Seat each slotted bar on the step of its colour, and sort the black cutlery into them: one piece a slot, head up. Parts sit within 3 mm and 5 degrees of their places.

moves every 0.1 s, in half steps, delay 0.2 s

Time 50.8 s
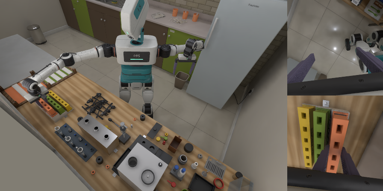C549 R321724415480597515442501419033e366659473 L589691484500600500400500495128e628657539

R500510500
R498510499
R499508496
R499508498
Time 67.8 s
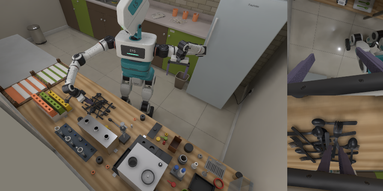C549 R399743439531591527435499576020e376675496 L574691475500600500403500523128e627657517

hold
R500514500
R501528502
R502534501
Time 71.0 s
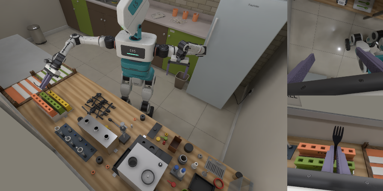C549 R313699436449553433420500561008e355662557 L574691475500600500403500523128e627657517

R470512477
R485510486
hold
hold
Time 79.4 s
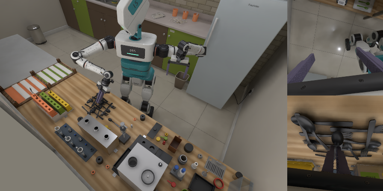C549 R411744443460583461571500429007e372673500 L574691475500600500403500523128e627657517

R432466501517556474500
R425470501516558470500
R425472499512560469500
R425472501507560467500
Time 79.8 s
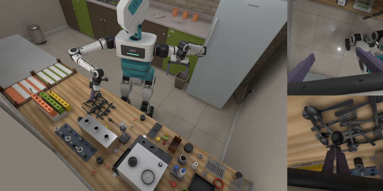C549 R398735443465593485541500409007e368667505 L574691475500600500403500523128e627657517

R425472501503560468500
R423472502499560467500e481488535
R423472502495560468500e480486539
R423472500491560469500
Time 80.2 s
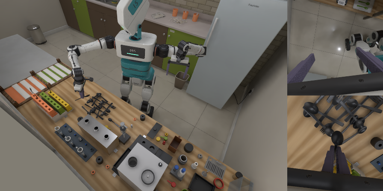C549 R381729443488599501496500400007e363665512 L574691475500600500403500523128e627657517

R425472501487560470500
R425474501483560470500
R423472502479560473500
R423472502476560476500
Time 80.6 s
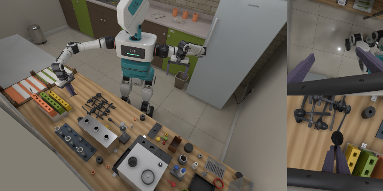C549 R365723443512599493451500413007e359664521 L574691475500600500403500523128e627658517

R425472501475560478500
R425472501473560481500
R423472502470560484500
R423472500467560487500
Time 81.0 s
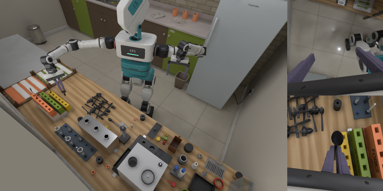C549 R348716443521592468417500444007e356664534 L574691475500600500403500523128e627658517

R425472499466562491500
R425472501465562496500
R423472502465560500500
R423472502466560504500
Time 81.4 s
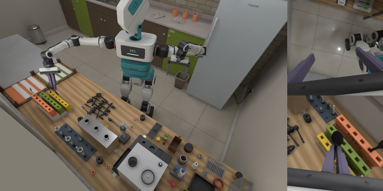C549 R331710443507579439401500489007e355663551 L574691475500600500403500523128e627658517

R427474501468558505500
R437482500471552508500
R452494500478540509500
R473508500485524506500
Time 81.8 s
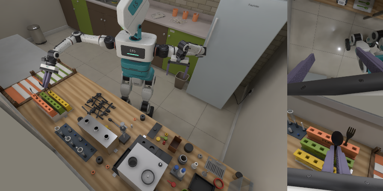C549 R314705443474561426406500533007e356661564 L574691475500600500403500523128e627658517

R487516500492510502500
R494512500498504501500
R498502501
hold
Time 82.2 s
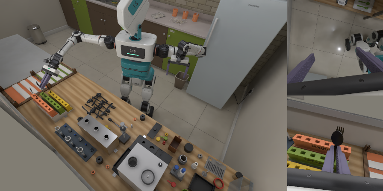C549 R309706443460553425412500547007e357660566 L574691475500600500403500523128e627658517

hold
hold
R500504500501488496500
R501508498500476494500
R499506498497476497500
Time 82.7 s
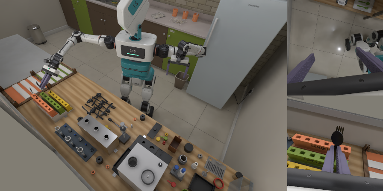C549 R309706443460553425412500547007e357660565 L574691475500600500403500523128e627658517

R499506498498488499500
R500512500
R502522499
R500534500
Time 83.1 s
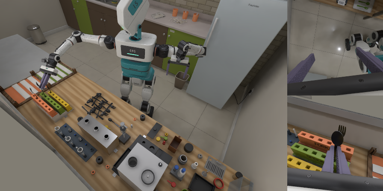C549 R309708443472554420406503534007e357660565 L574691475500600500403500523128e627658517

R498546501
R498550499
R499544498
R500530500
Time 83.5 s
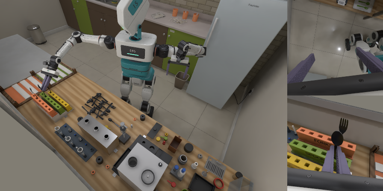C549 R309715443473554420406503534007e356661564 L574691475500600500403500523128e627658517

R500512500
hold
hold
R500500500500500500510
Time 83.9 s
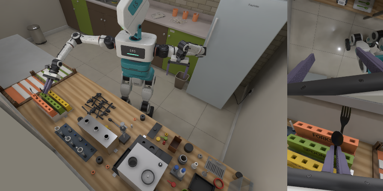C549 R309722443472554420406503534007e356662562 L574691475500600500403500523128e627658517

R500500500500500500508
hold
hold
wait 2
R501500502
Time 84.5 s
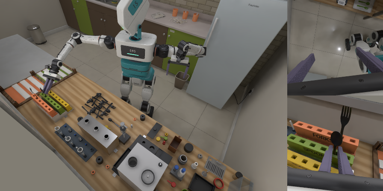C549 R309722443472554420406503534015e356663562 L574691475500600500403500523128e627658517

R503492512
R507484525
R516476535
R525474536504502499505
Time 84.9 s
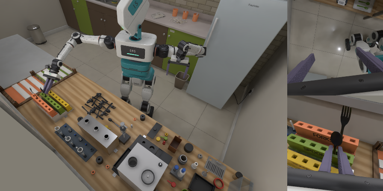C549 R309721444472554420406503534015e356662563 L574691475500600500403500523128e627658517

R539484520509508495500
R550498500512516492500
R555504488516520491500
R572508475521528487500
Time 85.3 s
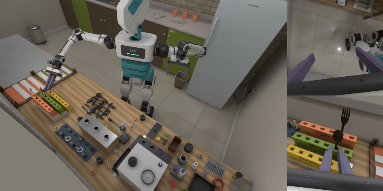C549 R315716450471557423407503537020e358657571 L574691475500600500403500523128e627658516

R593514462527536484500
R602516456527540479500e482538382 Le498500501
R606518456527542478500e492534360
R608518458526542476500e506526350 Le500494506
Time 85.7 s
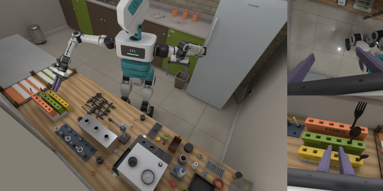C549 R331718445462571440417504556020e356662561 L574691475500600500403500523128e627658516

R610522457525542472500e522522350
R610520457523542470500e535516363
R610520457520540469500e547510369
R610520457517540466500
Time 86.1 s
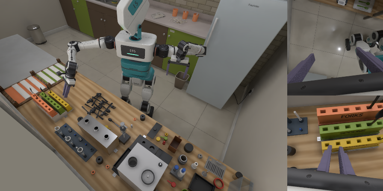C549 R354722436462587468440504580020e357668529 L574691475500600500403500523128e627657517

R610518455515540464500
R610520457513540465500
R610520457508540464500
R610520455504540463500
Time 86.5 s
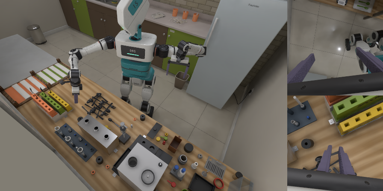C549 R379726426480597490469503595020e369671504 L574691475500600500403500523128e627657517

R610518455502540464500
R608518456499540463500e540518467
R608520456496540464500e532524480
R608518456492540465500e524534491
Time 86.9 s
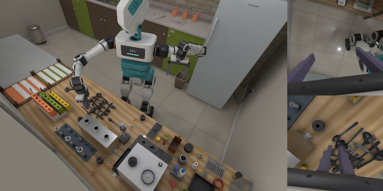C549 R404731417505600498501502600020e382675490 L574691475500600500403500523128e627657517

R608520456489540464500e516540499
R609518453487540464500
R606518456486540467500
R593524462483536472500
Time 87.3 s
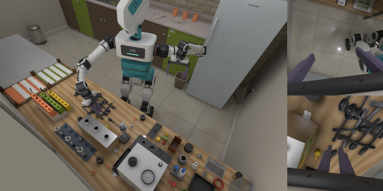C549 R428735408531595489532501595020e388682487 L574691475500600500403500523128e627657517

R576530469485528477500
R548530480489518484500
R522530489494508493500
R505518496
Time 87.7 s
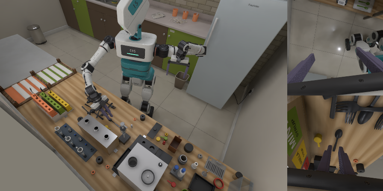C549 R449740399545584470556499583020e392693489 L574691475500600500403500523128e627657517

R500506500498500499500
hold
hold
R500514500
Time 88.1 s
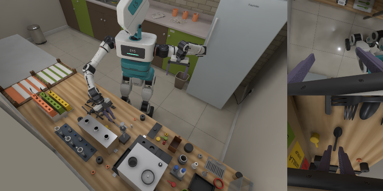C549 R452744398547582466559500581020e393696490 L574691475500600500403500523128e627657517

R500528500501500502500
R500534500
R500530500500500500480
R501520502
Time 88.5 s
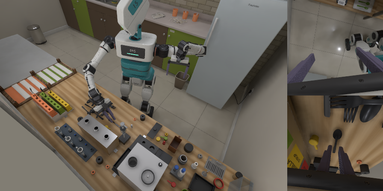C549 R452747398546582466559500581020e393697491 L574691475500600500403500523128e627657517

hold
R500500500
hold
hold
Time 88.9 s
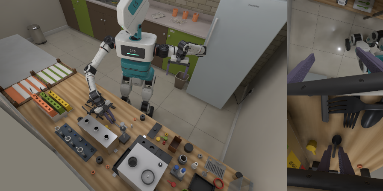C549 R452752398546582466559500581020e394699492 L574691475500600500403500523128e627657517

R500496500
R500484500e493488496
R496468501501500502500
R481454508504494505500
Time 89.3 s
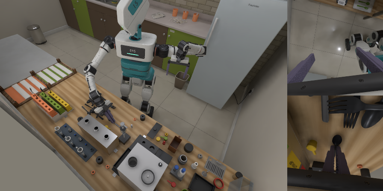C549 R452751398546582466559500581006e394699491 L574691475500600500403500523128e627657517

R459446516508486512500
R430450531512476519500
R407460540516468527500
R397466545518464532500
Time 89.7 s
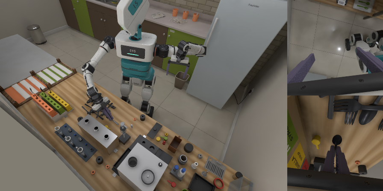C549 R447742400544585470555501584006e391693490 L574691475500600500403500523128e627657517

R395466546516464535500
R393466548513464536500e479444498
R391468549511464536500
R393470546509464537500
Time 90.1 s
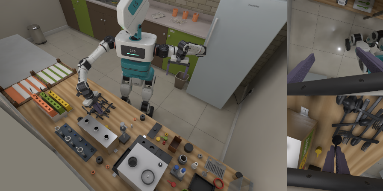C549 R426734409528595490532501595006e387682488 L574691475500600500403500523128e627657517

R393472546507464538500
R391472547502464537500
R391472547501462537500
R391474547497462538500e448480557
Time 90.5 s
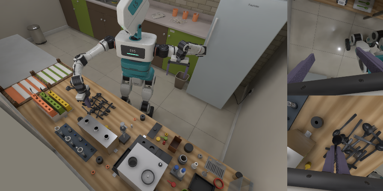C549 R402727419502600499505501600006e380673491 L574691475500600500403500523128e627657517

R393478546494464537500e445480568
R393480546492464536500e445484581
R391480547491464534500e447490595
R391482547487464533500e451492608
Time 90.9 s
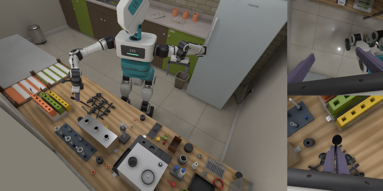C549 R378721429475596493476501597006e368669504 L574691475500600500403500523128e627657517

R391484547485464534500e457492623
R391486549482464532500e467492637
R391486547480464531500e479484648
R393486546477464528500
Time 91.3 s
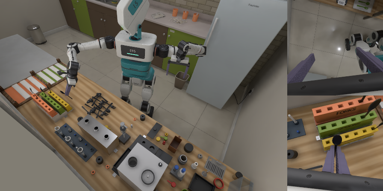C549 R353717440455585473449500586006e357667528 L574691475500600500403500523128e627657517

R397486545476466526500
R407490540475470522500
R422498533478474517500
R450512521487482512500
